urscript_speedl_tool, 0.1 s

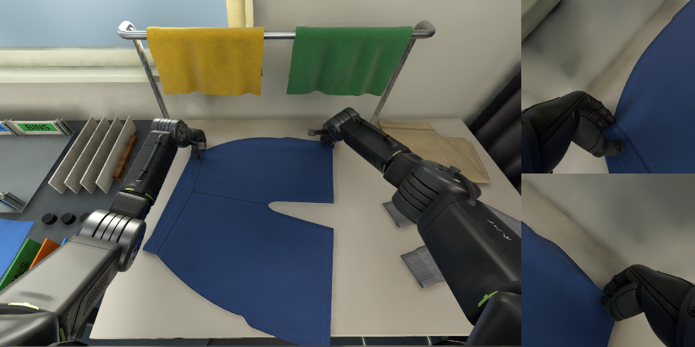R 220 599 581, 0 100 0, 13 0 99, 0, tips 15 40 100, 18 51 105, 3 49 104, -10 47 103, -24 49 92. L -203 597 546, 0 100 0, -19 0 -98, 29, tips 13 -14 105, 18 -55 106, 3 -55 105, -10 -54 102, -23 -72 93. Base. Head 0 53. Camera 1392, 0 80 60, 100 0 0

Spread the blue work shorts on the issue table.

speedl(in_tool([-0.003, -0.019, -0.002, 0.00, 0.00, 0.00]), a=5) # right
rq_move(255) # right
set_thumb([0.006, 0.017, -0.007]) # right
set_index([0.000, 0.000, 0.000]) # right
set_middle([0.000, 0.000, 0.000]) # right
set_ring([0.000, 0.000, 0.000]) # right
set_little([0.000, 0.000, 0.000]) # right
speedl(in_tool([0.000, 0.011, -0.001, 0.00, 0.00, 0.00]), a=5) # left
rq_move(201) # left
set_thumb([0.000, -0.021, 0.001]) # left
set_index([0.000, 0.030, 0.001]) # left
set_middle([0.000, 0.016, 0.000]) # left
set_ring([0.000, 0.015, 0.000]) # left
set_little([0.000, 0.000, 0.000]) # left
set_base([0.000, 0.000, 0.00])
set_head([0.00, 0.00])
